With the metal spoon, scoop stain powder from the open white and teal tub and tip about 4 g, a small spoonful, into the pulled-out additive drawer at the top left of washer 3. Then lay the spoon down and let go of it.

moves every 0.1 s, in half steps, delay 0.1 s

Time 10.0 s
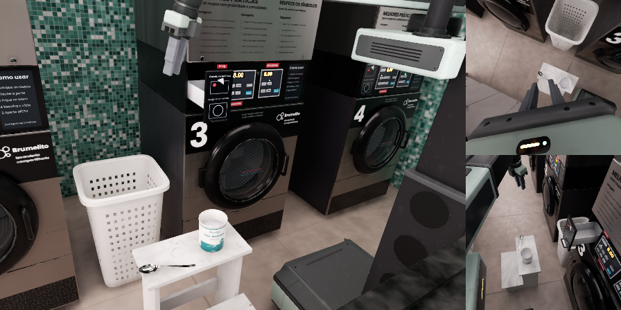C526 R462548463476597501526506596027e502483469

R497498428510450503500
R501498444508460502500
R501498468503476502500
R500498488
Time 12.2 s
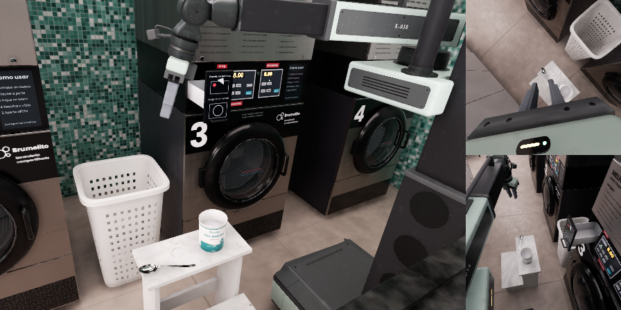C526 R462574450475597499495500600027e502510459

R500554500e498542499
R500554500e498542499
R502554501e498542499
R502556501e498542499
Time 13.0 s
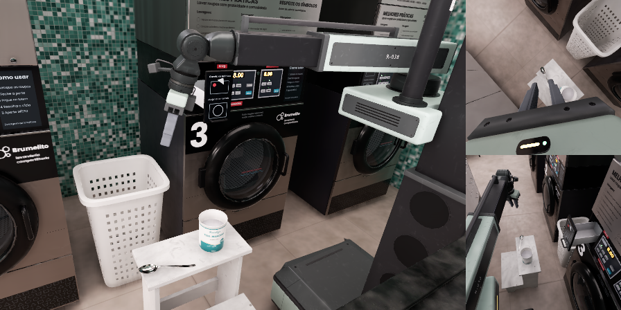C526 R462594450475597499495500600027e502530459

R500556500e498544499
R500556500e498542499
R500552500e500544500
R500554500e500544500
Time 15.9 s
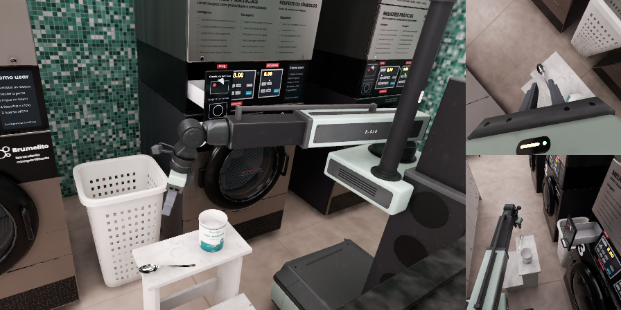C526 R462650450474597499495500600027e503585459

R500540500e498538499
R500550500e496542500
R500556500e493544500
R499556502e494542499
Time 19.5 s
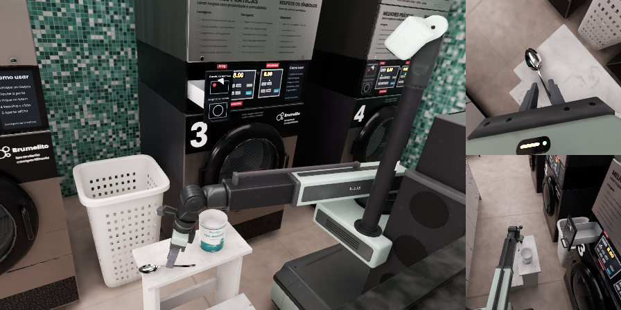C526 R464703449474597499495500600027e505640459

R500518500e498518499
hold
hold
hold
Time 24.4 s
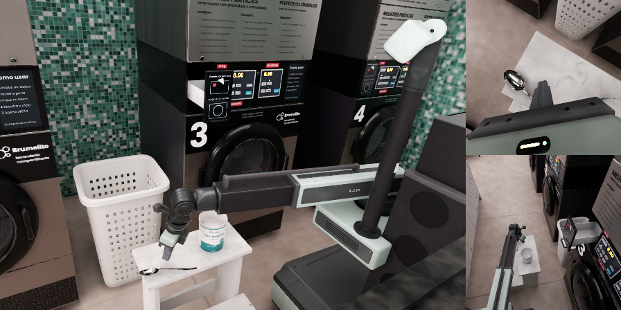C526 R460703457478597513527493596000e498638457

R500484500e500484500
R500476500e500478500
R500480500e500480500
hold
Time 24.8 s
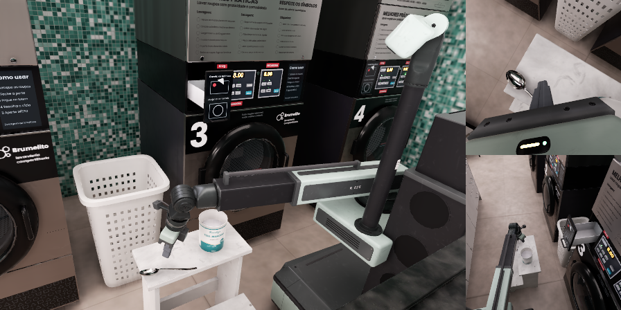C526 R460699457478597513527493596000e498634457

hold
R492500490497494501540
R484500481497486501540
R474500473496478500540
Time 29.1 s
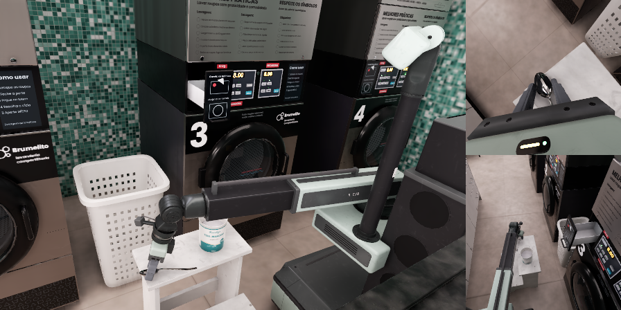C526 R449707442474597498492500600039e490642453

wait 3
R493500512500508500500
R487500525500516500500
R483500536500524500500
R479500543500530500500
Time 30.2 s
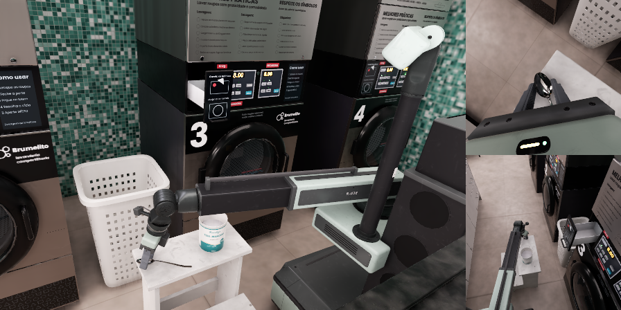C526 R443707456475597505523500597039e483642460

R492500516
R497500505502502501514
hold
R500498500500500500500
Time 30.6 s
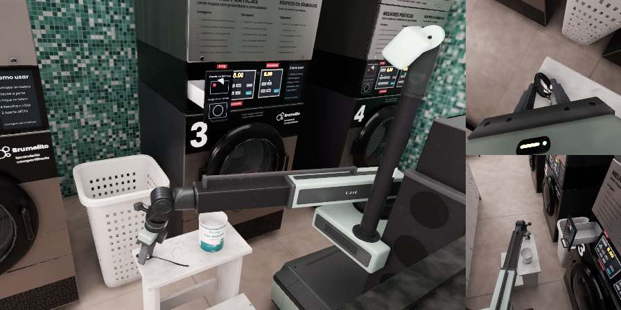C526 R441707459475597507529500596039e482642461

hold
hold
hold
hold
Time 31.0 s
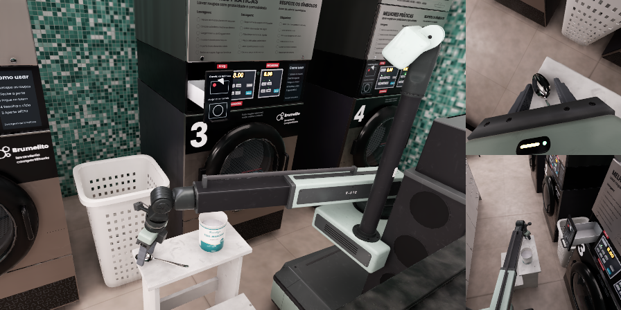C526 R441707459475597507529500596053e482642461

hold
hold
hold
hold
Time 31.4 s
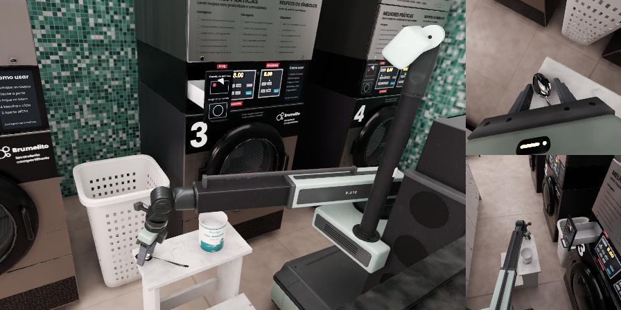C526 R441707459475597507529500596053e482642461

hold
R509500496500486500506
R519500492501474498500
R533500492501476498500
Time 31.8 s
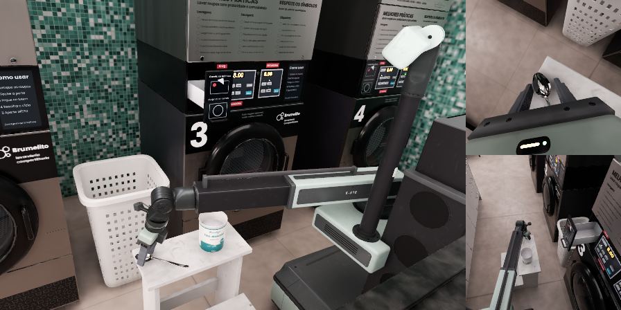C526 R442707458475597506522500598053e484642462

R547500491500484500500
R556500492500492500500
R555500494500498500474
R543500495
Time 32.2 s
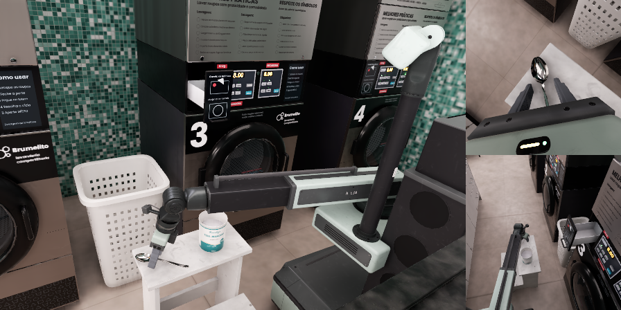C526 R453707457475597503512500599053e495642462

R528500496
R514502497
hold
R500500500
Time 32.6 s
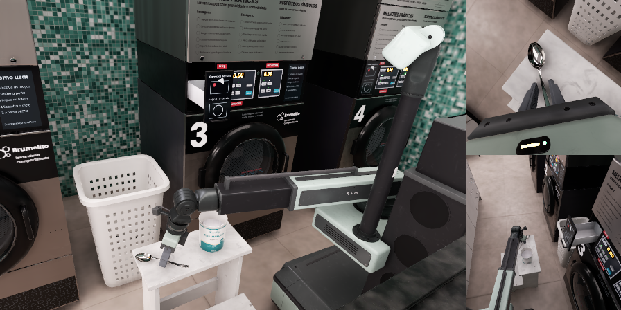C526 R458707456474597503512500599027e499642461

hold
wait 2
R500498500500500500474
hold
hold
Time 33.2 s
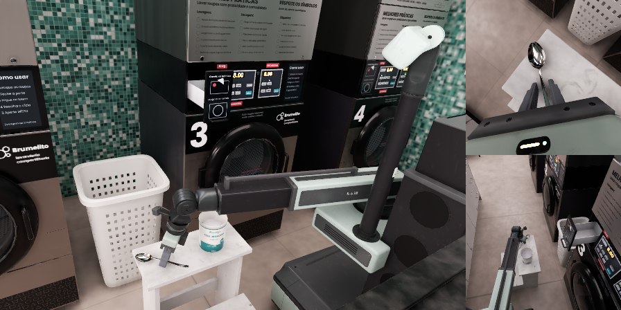C526 R458707456475597503512500599027e499642461

hold
hold
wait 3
R501498498
R501490498e500490500
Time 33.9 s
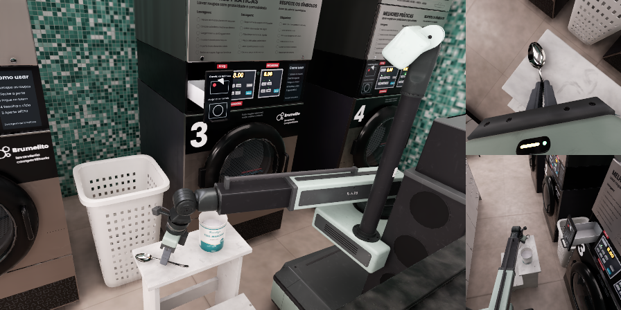C526 R458707456475597503512500599007e499642461

R500478500e500478500
R499464502e499466502
R500454500e502458501
R500446500e505456499
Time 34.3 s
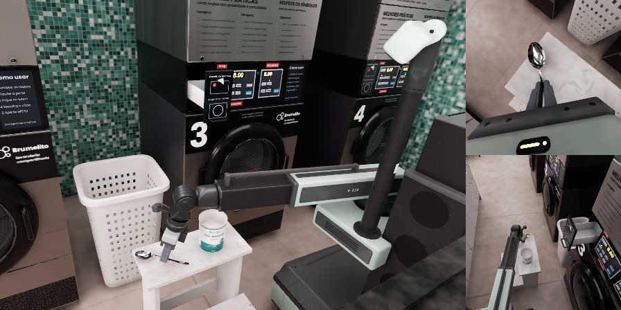C526 R458701456475597503512500599007e499635461

R500442500e510458499
R500444500e504458500
R500444500e502458501
R500446500e500458500
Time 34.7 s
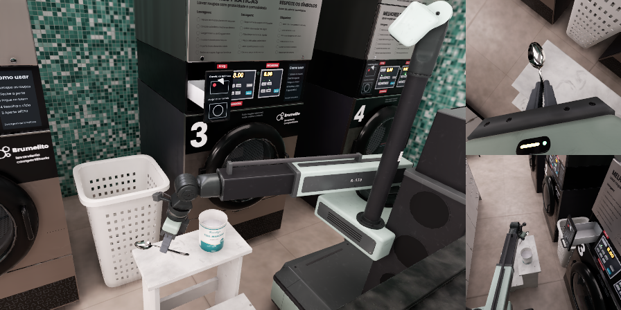C526 R458691456473596504512500599007e500625461

R500444500e502456501
R500446500e500458500
R500444500e502456501
R500446500e500458500
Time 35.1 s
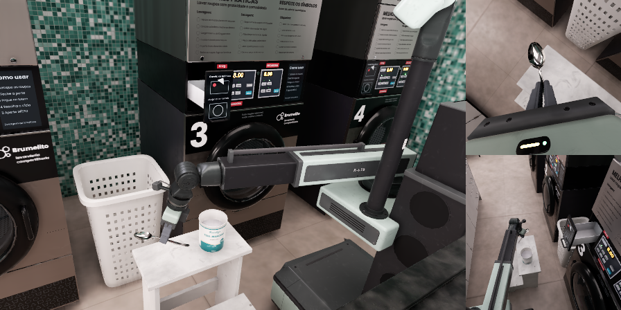C526 R458680456473596504512500599007e500615461

R500444500e502458501
R500448500e500458500
R500446500e500456500
R500448500e500458500
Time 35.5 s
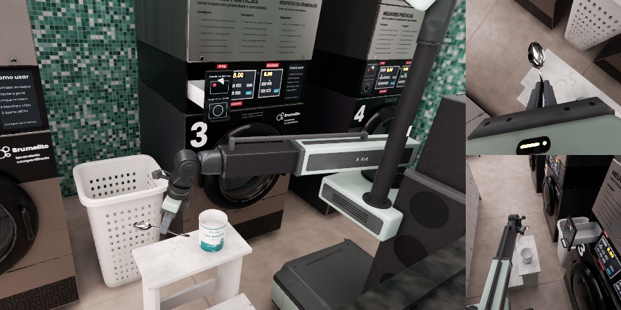C526 R458671456473596504512500599007e500605461

R500454500e497458501
R500464500e495462501
R500478500e497478501
hold
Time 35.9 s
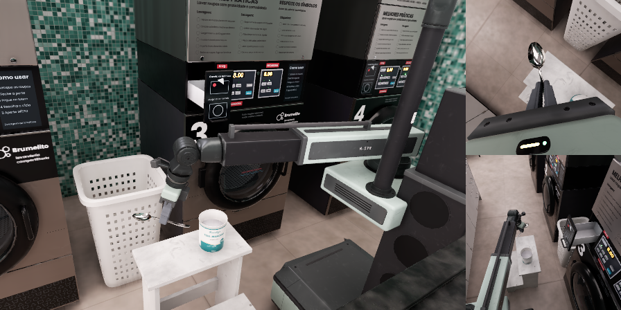C526 R458662456475597503512500599007e499597461

hold
R510502503497508498500
R520502505495516497500
R528502508491524495500
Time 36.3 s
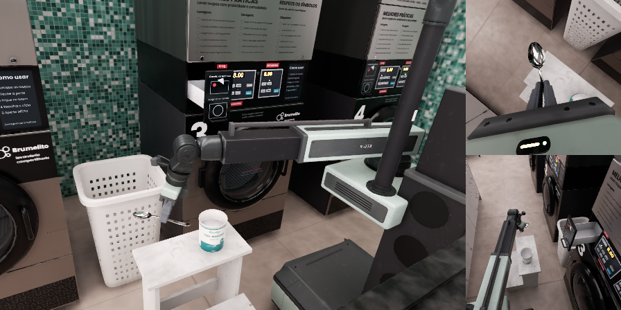C526 R460662456476597503516501599007e500597462

R533504508490530494500
R534504509490532494500
R535504507491532492500
R535504507491532492500
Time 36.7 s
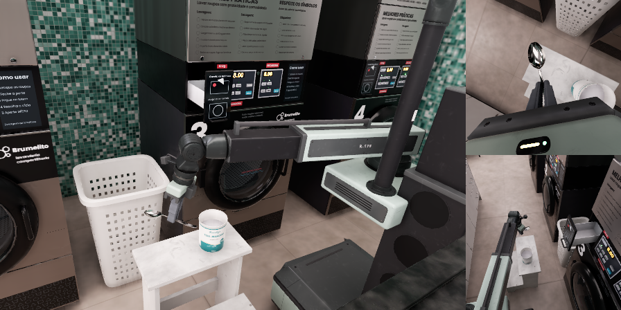C526 R467663458480598501538507592007e504597465

R535502507491532492500
R535502507491532492500
R535502507491532492500
R535502507492530493500
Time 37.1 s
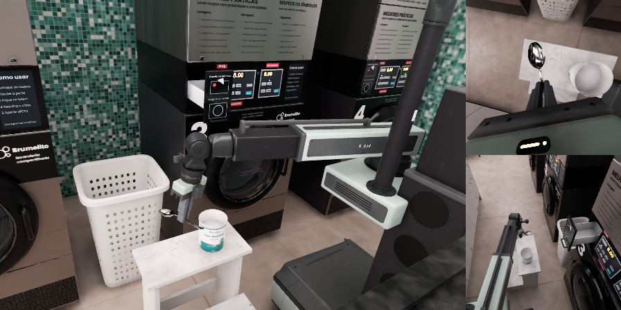C526 R475663459486599497560510579007e509597469

R535502507493530491500
R536502506492532490500
R536502506493532491500
R536500506493532491500
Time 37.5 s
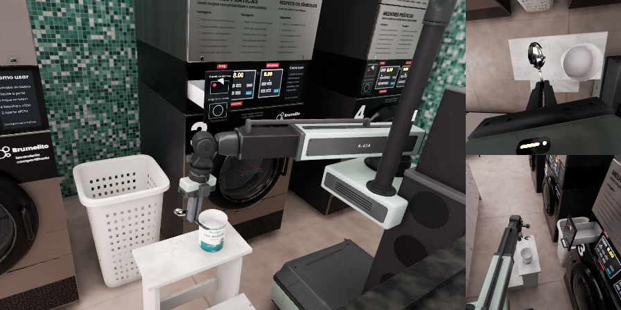C526 R483664461491599494578510561007e513597472

R537500504493532491500
R536500506495532490500
R536500506495532490500
R536500506495532490500
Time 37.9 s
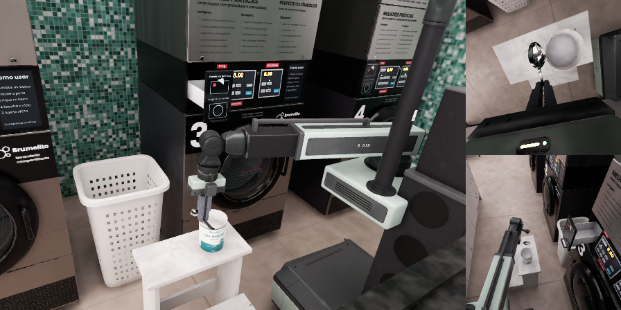C526 R491664462497600491592506539007e518597475

R536500506495530490500
R530500504496526491500
R522498502498520492500
R513498501
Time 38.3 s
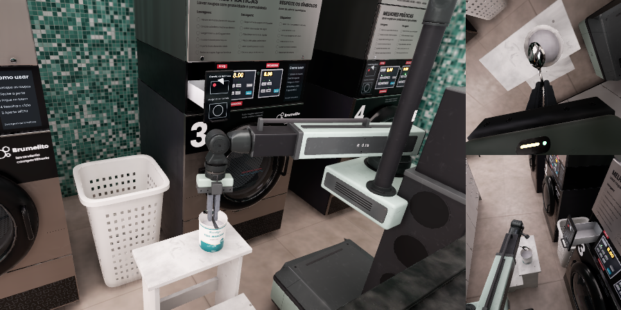C526 R498664463501599488598501519007e522597477

hold
R500500500500500500500
hold
hold
R500498500491500499500
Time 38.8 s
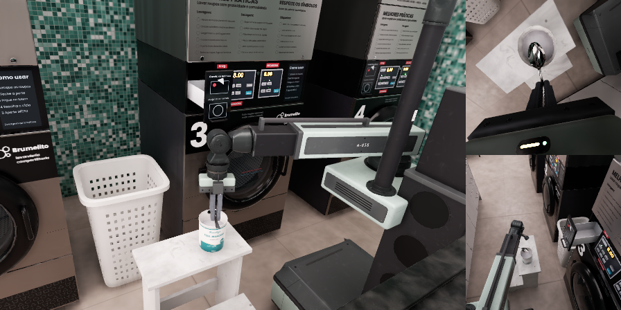C526 R499663463503599488599499516007e522597478

R501494503482500499500
R500488507474500496500
R500480507470500496500
R501476510468500495500
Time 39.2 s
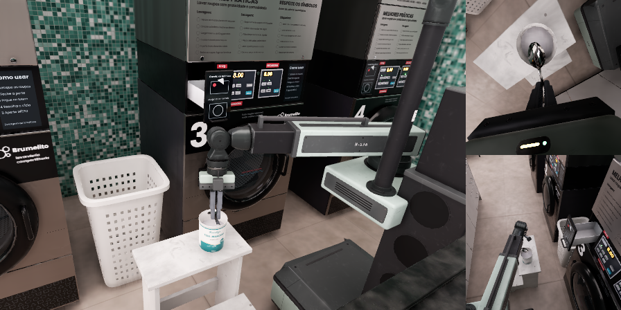C526 R499662464504596473599500516007e521597488

R500470512468500495500
R500466512466500494500
R502462513466500494500
R501458514466500494500
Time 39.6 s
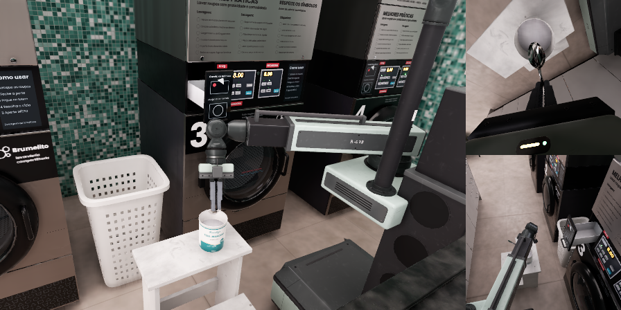C526 R499655466508586450599500516007e519597504

R500454516467500497500
R499450518468500495500
R499448518468500495500
R498452515473498495500
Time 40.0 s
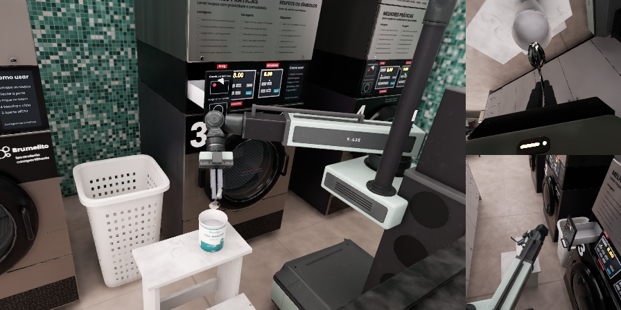C526 R499644470511571430599500516007e517597518

R500460512479498497500
R500478507488500497500
hold
hold
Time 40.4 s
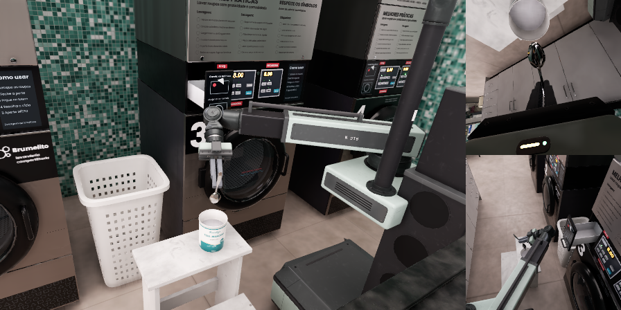C526 R499638472513561422599500516007e515597523

hold
R500504500
R500512500e500512500
R500524500e500524500
R500538500e501536498
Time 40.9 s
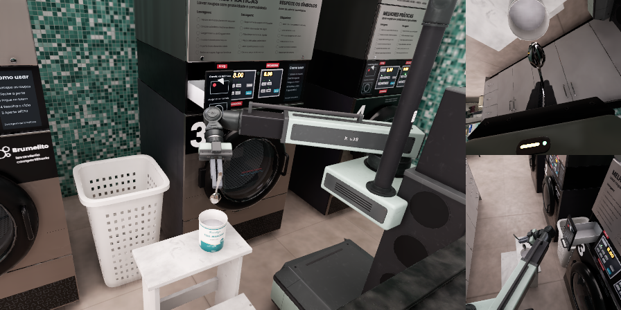C526 R499639472513561422599500516007e515600523

R500548500e501542498
R500556500e501544494
R500554500e500544496
R500552500e501542498
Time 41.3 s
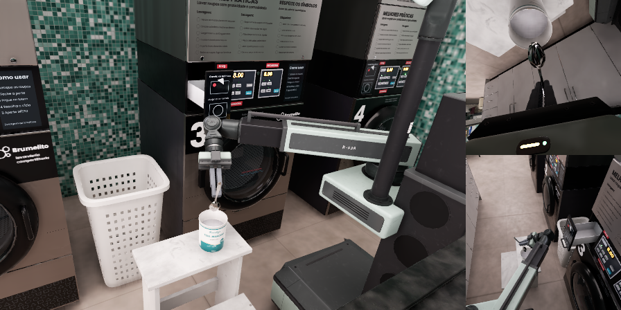C526 R499650472513562423599500516007e515610522

R500550500e501542498
R500548500e500542500
R500548500e500544500
R500550500e500542500
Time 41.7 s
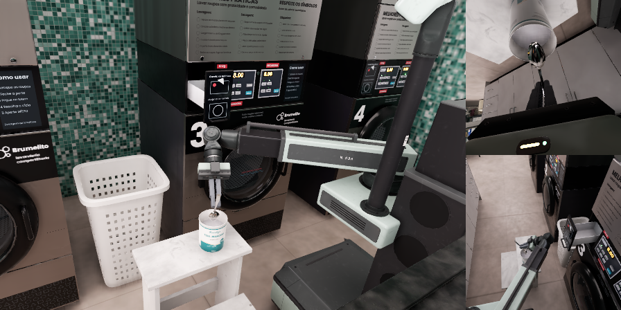C526 R499660472513562423599500516007e515620522

R500548500e500544500
R500548500e500542500
R499548502e500542500
R500544500e501544503
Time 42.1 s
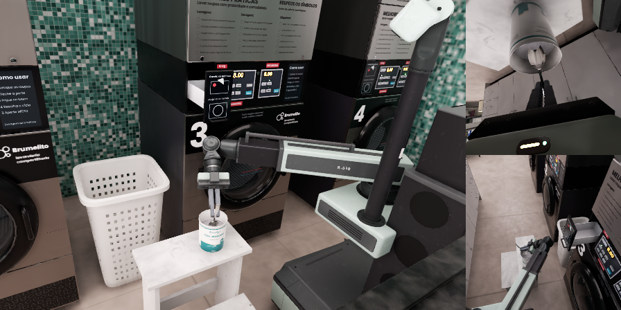C526 R499670472513562423599500516007e515630522

R500536500e500542504
R500524500e500530504
R500510500
hold
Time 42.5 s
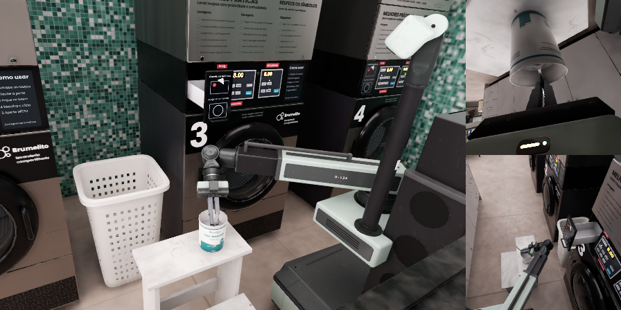C526 R499677472513561422599500516007e515636523

hold
hold
hold
hold
R500508504503500502500
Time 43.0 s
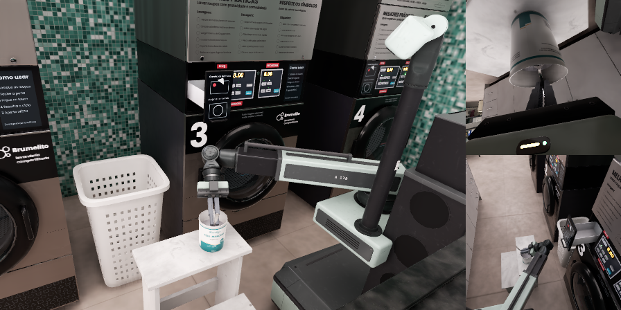C526 R499677472513561422599500516007e515636523

R499514509508500502500
R499516509509500501500
R499516509509500501500
R499516509508500502500
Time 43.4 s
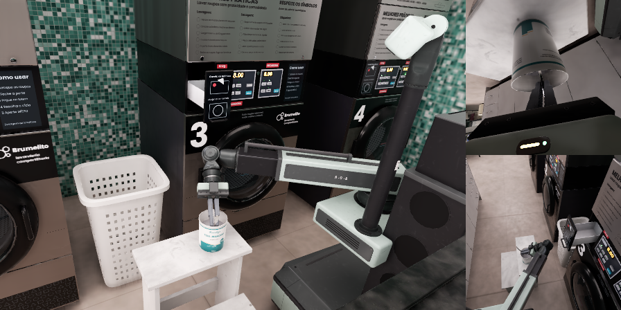C526 R499680474512566426599500516007e516636522

R499516509508500502500
R497516510509500501500
R498516511511500502500
R498516511508500502500
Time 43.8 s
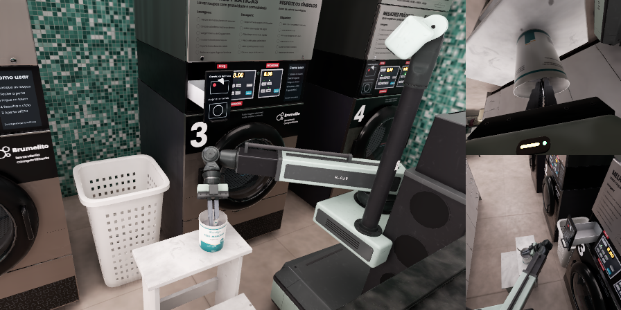C526 R498683476511571430599500516007e516636521

R498514511508500502500
hold
R501502503503500499500
hold
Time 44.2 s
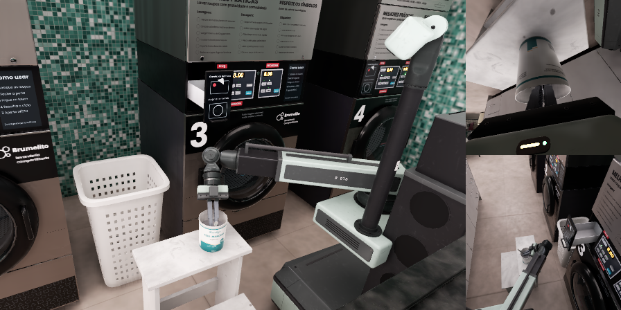C526 R498685478511573433599500516007e516636521

hold
hold
R500496500
R500484500e498484499
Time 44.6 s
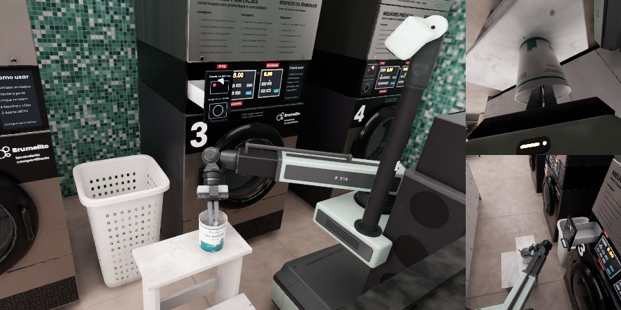C526 R498685478511573433599500516007e516636521

R500470500e498468499
R500460500e500462500
R500458500e500458500
R500468500e500468500
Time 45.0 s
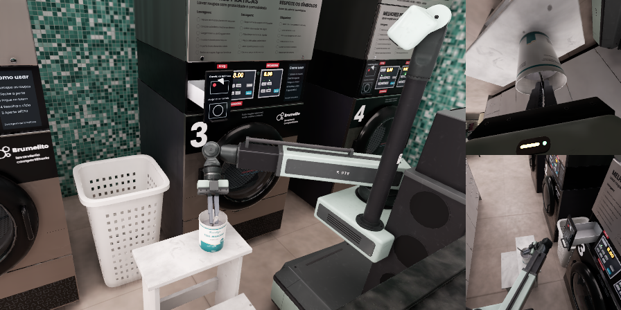C526 R498677478511573433599500516007e516628521

R500486500e500486500
hold
R500500500
hold
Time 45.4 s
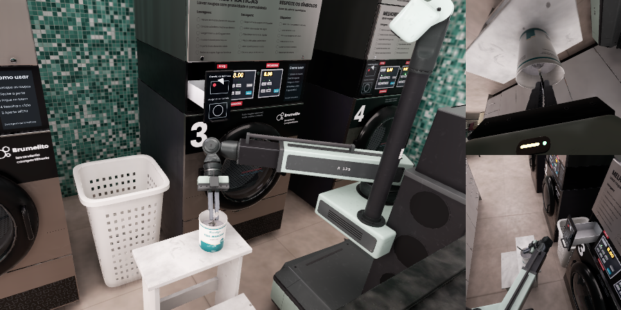C526 R498676478511573433599500516007e516626521

hold
hold
R500510496508500502500
R500522493515500502500
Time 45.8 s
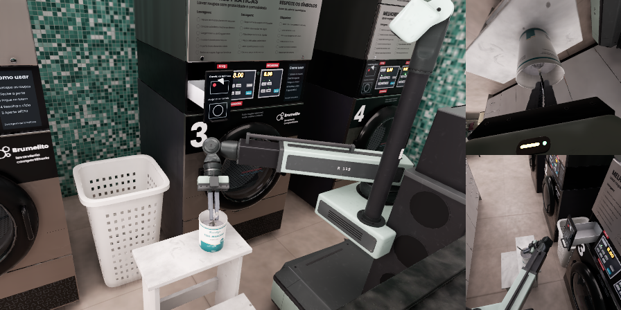C526 R498676477511575434599501516007e516626520

R501526491520500502500
R500522493517500503500
R500514496511500502500
hold
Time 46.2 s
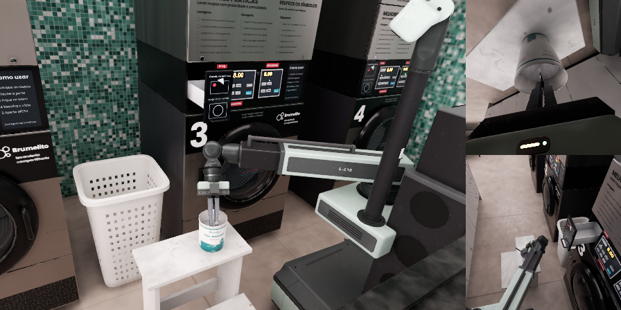C526 R498681476509582444599500517007e517626513

hold
hold
R500498500
R500490500e501492503
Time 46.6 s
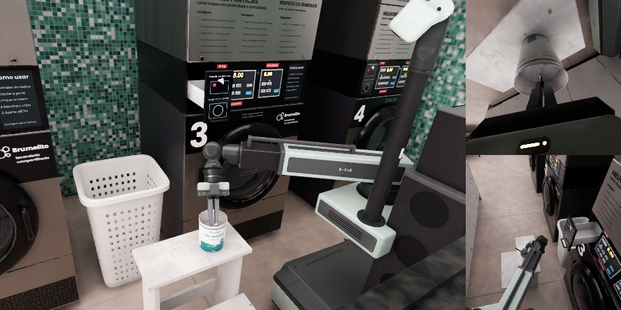C526 R498681476509582444599500516007e517626513

R500476500e500476500
R500462500e500464500
R500460500e500462500
R500472500e502472501
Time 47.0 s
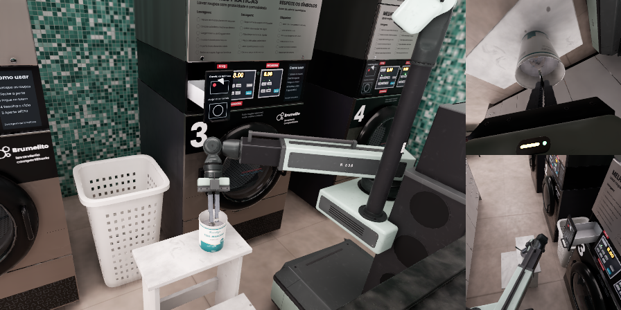C526 R498674476509582444599500516007e517619513

R500488500
hold
hold
hold
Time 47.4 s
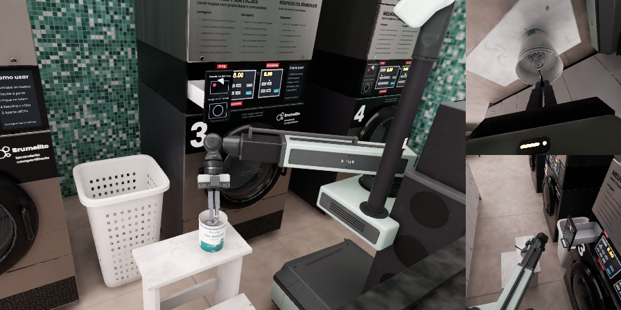C526 R498673476509582444599500516007e517618513

hold
hold
R502506497506500501500
R504514493512500503500
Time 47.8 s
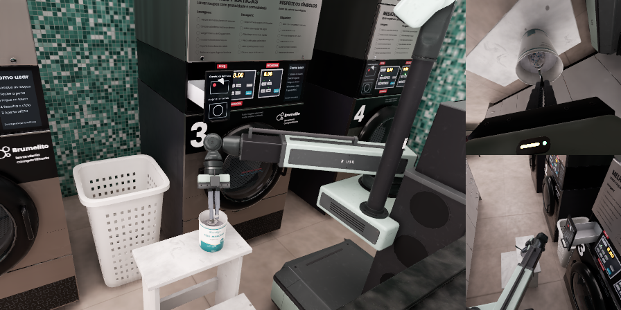C526 R498674475509583445599500516007e517618512

R502518492517500503500
R501516494515500502500
R502510497508500502500
hold
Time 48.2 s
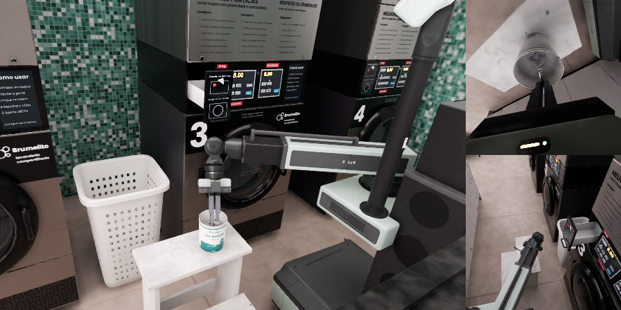C526 R499677474507588453599500517007e519618506

hold
hold
hold
R500492500e497490498
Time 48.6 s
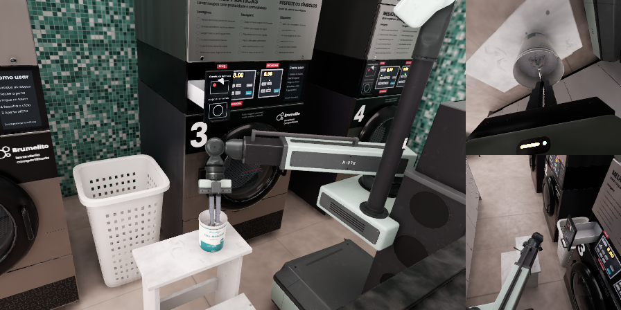C526 R499677474507588453599501517007e519618506

R500476500e497476498
R500458500e497462501
R500448500e495456504
R500446500e497456505
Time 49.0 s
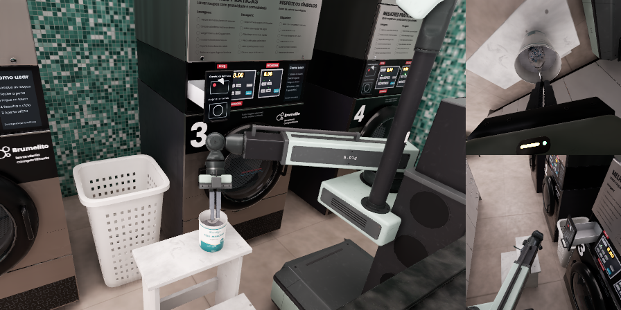C526 R499669474507588452599501516007e519611507

R500450500e496456502
R500460500e499458495
R500476500e497474493
hold
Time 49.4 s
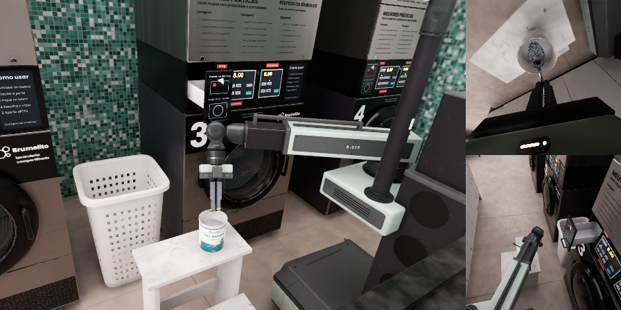C526 R499661474507588453599501517007e519602506

hold
hold
R500500500
hold
